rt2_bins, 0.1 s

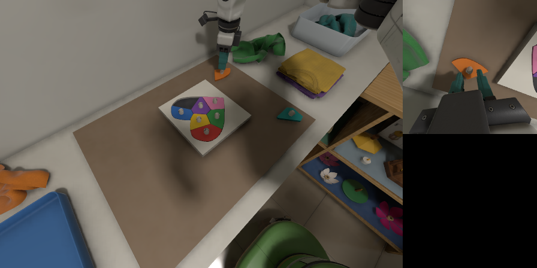R 853 -259 65, 0 0 -100, -58 82 0, 32. Base. Head -40 60. Camera 493 152 436, 38 -32 -87, -64 -77 0

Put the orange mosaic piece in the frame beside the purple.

0 128 128 122 128 128 128 169 128 128 128 128 128
